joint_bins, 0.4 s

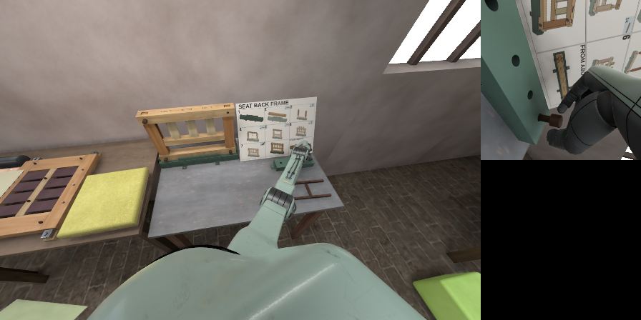R joints 70 45 40 -11 -28 -48, 328 -811 79, -39 -63 -67, 85 -52 0, 18, tips 20 30 148, 20 83 150, 8 52 90, -13 48 80. Torso joints 668. Base. Head -40 50. Camera 89 -50 833, 49 -41 -77, -64 -77 0

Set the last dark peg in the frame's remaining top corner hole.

128 129 126 128 129 128 34 128 130 128 128 126 128 128 128 128 128 128 128 128 128 128 128 128 128
